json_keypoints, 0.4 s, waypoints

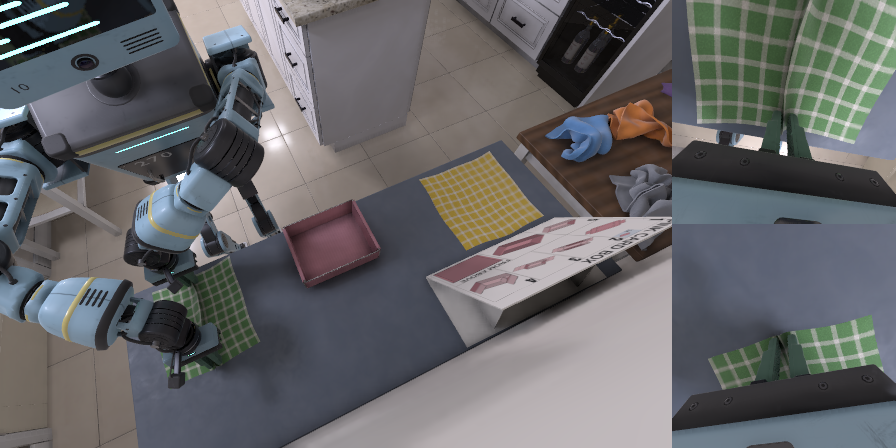R 629 -89 16, 30 -1 -95, 0 -100 1, 13. L 401 -99 14, 9 0 -100, -1 -100 0, 10. Base. Camera 809 214 819, -43 13 -89, 41 91 -6
{"right": {"points": [593.3, -88.6, 130.1, 629.4, -73.0, 15.6, 629.3, -105.7, 15.8]}, "left": {"points": [390.7, -98.9, 133.6, 401.2, -114.0, 14.1, 401.5, -83.9, 14.1]}, "base": [0.0, 0.0, 0.000]}

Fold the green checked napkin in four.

{"right": {"points": [593.7, -88.4, 129.1, 629.6, -75.2, 14.6, 629.6, -103.1, 14.7]}, "left": {"points": [390.8, -98.6, 132.6, 401.3, -112.2, 13.1, 401.5, -85.1, 13.1]}, "base": [0.0, 0.1, 0.000]}
